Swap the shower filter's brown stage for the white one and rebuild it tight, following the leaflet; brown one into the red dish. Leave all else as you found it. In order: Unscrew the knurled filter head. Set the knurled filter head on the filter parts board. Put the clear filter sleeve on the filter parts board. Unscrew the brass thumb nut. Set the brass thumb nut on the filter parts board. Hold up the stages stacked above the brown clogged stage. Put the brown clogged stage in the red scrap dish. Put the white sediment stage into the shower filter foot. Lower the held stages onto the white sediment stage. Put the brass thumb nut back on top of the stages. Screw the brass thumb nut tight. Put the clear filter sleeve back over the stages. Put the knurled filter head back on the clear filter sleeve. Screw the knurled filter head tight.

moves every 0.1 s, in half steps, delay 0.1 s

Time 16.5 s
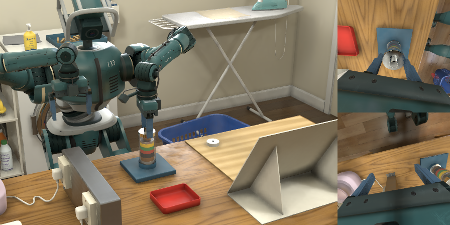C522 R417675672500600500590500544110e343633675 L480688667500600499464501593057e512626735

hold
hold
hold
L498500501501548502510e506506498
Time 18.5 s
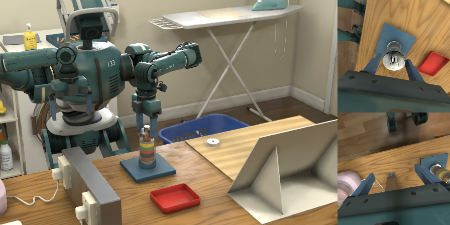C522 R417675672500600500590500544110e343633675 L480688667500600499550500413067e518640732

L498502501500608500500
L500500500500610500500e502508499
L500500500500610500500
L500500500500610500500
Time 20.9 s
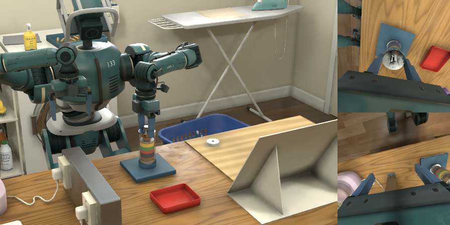C522 R417675672500600500590500544110e343633675 L480688667500600499558499419057e518640732

L501500504502392499500
L501500504503392500500
L502500506503392500500e493482505
L500500507503392500500
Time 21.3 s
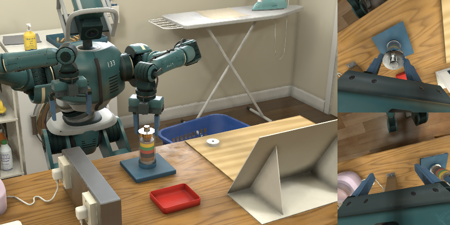C522 R417675672500600500590500544110e343633675 L480688666500600499599500487057e517637732

L499500506503390500500
L499500506503392500500e491480504
L499500506503392500500
L499500506503392500500
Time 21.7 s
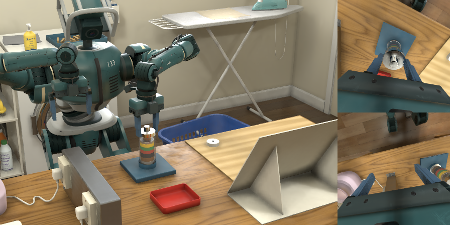C522 R417675672500600500590500544110e343633675 L480688667500600499576501565057e515633733

L497500507501390502500e489478505
L496500505502392499500
L498500504502392499500
L498500504500394500500e485478506
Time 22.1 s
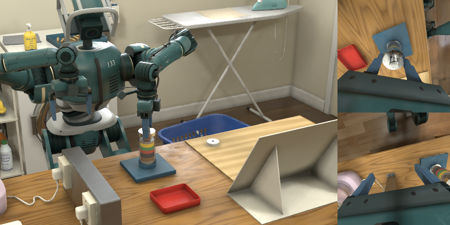C522 R417675672500600500590500544110e343633675 L480688667500600499503501600057e513628734

L498500504500400500500
L497500502500436500500
hold
hold
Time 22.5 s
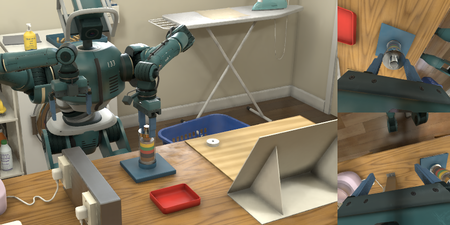C522 R417675672500600500590500544110e343633675 L480688667500600499448501585057e510625735

hold
L498500501501546502510
L497500502501594502500e512516496
L498500501500612500500
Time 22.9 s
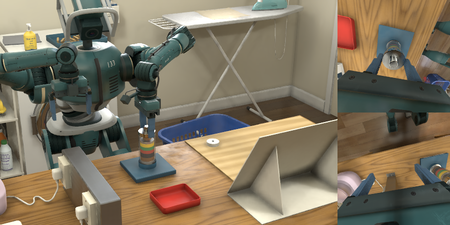C522 R417675672500600500590500544110e343633675 L480688667499600500469500595063e511626735

L500500500500610500500
L500500500500608500500e513520494
L500500500500610500500
L500500500500610500500e509518496
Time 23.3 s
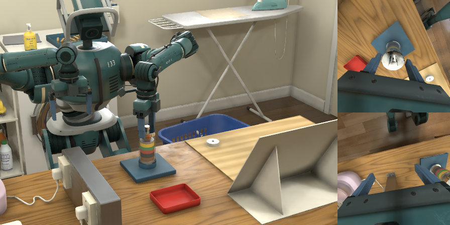C522 R417675672500600500590500544110e343633675 L480688667500600499550501587067e514630734

L500502500501610502500
L499500498501610502500e507518495
L500500500500610500500
L500500500500610500500
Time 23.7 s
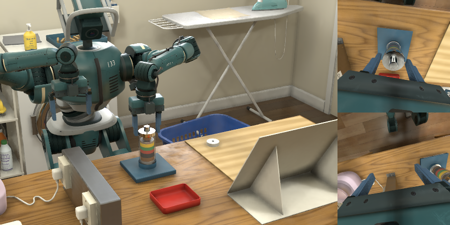C522 R417675672500600500590500544110e343633675 L480688667500600500598500521067e516634733

L500500500500610500500e505514497
L500500500500610500500
L500500500500610500500
L500502500500610500500e505514497
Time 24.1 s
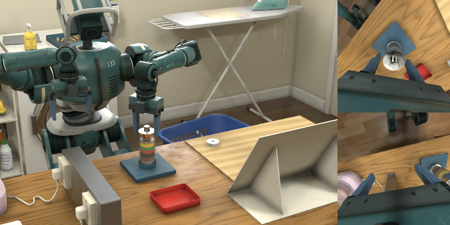C522 R417675672500600500590500544110e343633675 L480688667500600500581500442067e518638732

L500500500500610500500
L498498501500608500500
L500502500501608502500e502512496
L500502500501610502500
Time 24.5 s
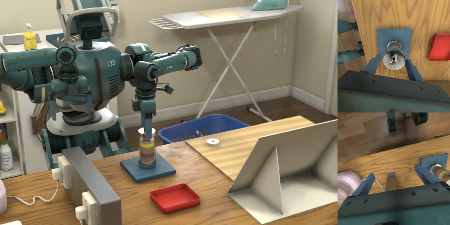C522 R417675672500600500590500544110e343633675 L480688667500600500512500401067e519642731

L499500498498610501500
L500500500498610501500e503512498
L500500500500610500500
L500500500500608500500e500510497
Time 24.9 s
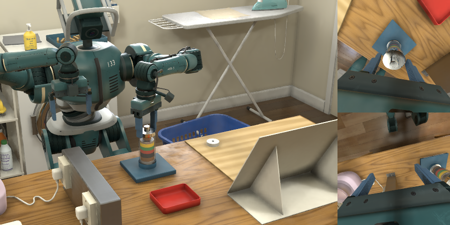C522 R417675672500600500590500544110e343633675 L480688667499600500433499425067e519645730

L500500500500608500500
L500500500500610500500e500504500
L499500498500602500483
L499500498500558500500
